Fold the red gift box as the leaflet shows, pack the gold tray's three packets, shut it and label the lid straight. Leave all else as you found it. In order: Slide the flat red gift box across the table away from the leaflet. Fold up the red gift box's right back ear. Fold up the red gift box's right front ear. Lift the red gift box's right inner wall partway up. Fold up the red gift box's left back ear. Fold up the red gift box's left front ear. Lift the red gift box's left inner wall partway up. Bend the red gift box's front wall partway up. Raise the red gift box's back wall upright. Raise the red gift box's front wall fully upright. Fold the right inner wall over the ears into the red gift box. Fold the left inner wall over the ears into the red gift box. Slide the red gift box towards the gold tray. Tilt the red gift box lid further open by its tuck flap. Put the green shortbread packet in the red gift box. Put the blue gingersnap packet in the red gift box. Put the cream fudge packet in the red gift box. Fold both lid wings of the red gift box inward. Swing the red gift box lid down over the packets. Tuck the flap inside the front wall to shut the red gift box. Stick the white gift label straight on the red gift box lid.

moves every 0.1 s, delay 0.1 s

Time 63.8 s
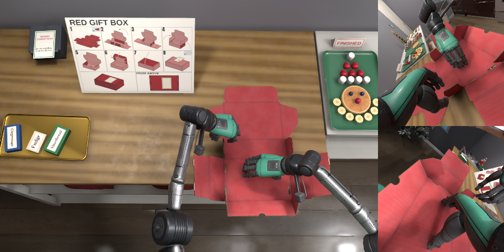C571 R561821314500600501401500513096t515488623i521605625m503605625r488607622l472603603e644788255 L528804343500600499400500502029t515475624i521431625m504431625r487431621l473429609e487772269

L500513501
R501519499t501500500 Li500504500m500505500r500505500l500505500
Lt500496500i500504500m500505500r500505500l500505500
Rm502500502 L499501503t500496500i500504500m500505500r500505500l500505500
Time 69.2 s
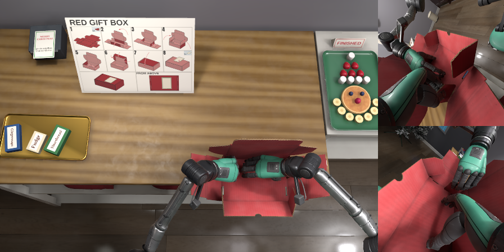C571 R561822314498600503401497514096t518489622i521606624m506606625r488607622l472603603e644789254 L529812319502592539402494518000t516456622i521443626m504447625r487451622l472450609e464797244

hold
Rt502502500m501485503
Rt501502500m500486503
R503519500t499509504i500494502m498487502r500498500l500498501
R502504500t497516503i500487502m497489500r500492500l500494503 Lt501486495i500513495m501506498
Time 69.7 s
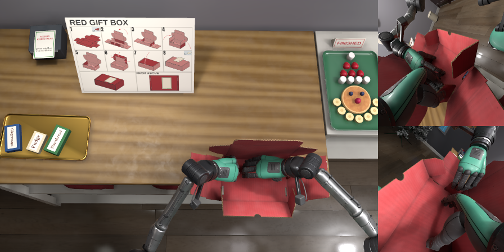C571 R561822314497600502401497513096t518490622i521606624m507603625r488607622l472603603e644789254 L529812319502592539402494518000t516457622i521443626m504447625r487451622l472450609e464797244

R502486501t498518502i500484501m498488500r500488500l500490505 Lt501487495
R500467502t499511500i500489500m499488500r500488500l500489504 Li499512495
R497455499500500500500t499506499i500490500m500491500r500488500l500488502 L497514504t501487495
R495465478505496508500t499508499i500490500m500488500r500488500l500493501 L494514509t501487496
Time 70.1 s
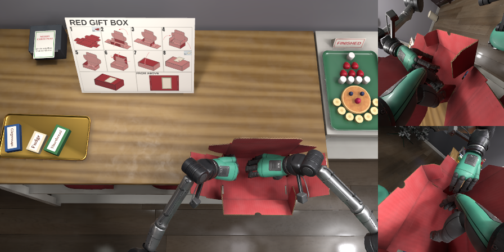C571 R561813313501600500401500513068t515506625i521589626m504590625r488593622l473590609e644787256 L529812320502592539402494517000t516457622i520443626m504447624r487452622l472450609e464797244

R494481454510492517500t500506500i500497500m500498500 L490513517
R491493441512490523500t501500500i500500499m500499500r500499500l500499500 L488513523
R486497442512490523500t500499500i500499500m500499500r500497500l500497500 L487513524
R473507452508493516500t500506500i500495500m500496500r500496500 L487512524
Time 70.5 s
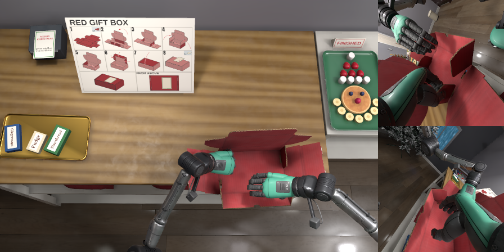C571 R558804296476596514403476502057t515511625i521583625m504584626r488584622l473584609e653789246 L526812326501592539402494517000t516457623i520443626m504447624r488452621l472450609e465795246

R461519462t500501500i500498500m500498500r500499500 L487512523498499501500
R452527470t500502500i500499500m500499500r500498500 L490512517
R452527474m500498500 L494512509
R468519482
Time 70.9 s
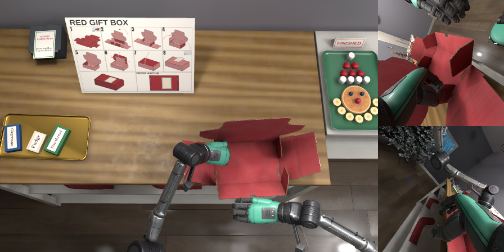C571 R541811280467593518406467496052t515514625i521580625m504581626r488581622l473582609e653797238 L522812332501592539402494517000t516457623i520442626m504447625r488452621l472450609e467793250

R487508493
R498502500
hold
R500504503499499500500
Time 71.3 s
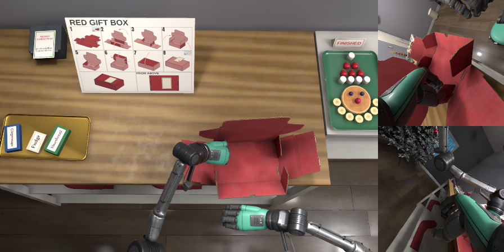C571 R535814277466593518406467496050t515514625i521580625m504579626r488580622l473582609e647801238 L522812333501592540402494516000t516457623i520443626m504448625r488452621l472450609e467793250

R504521509499496500500 L498508502
R507538515500492500500 L498504502
R506531520500493500500 L499503502
R502508522 L499503502
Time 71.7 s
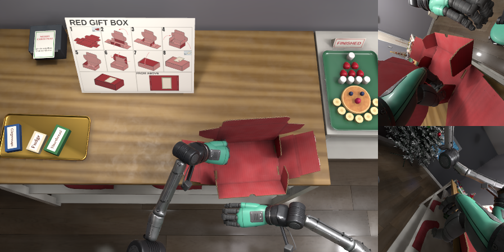C571 R537824280466593515406467489050t515514625i521580625m504579626r488580622l473582609e648801237 L522811333501592539402494517000t516457623i520443626m504447625r487452622l472450609e467792250

R499492523
R499489523 L499504501498500500500
R498490523
R499492523l498500500
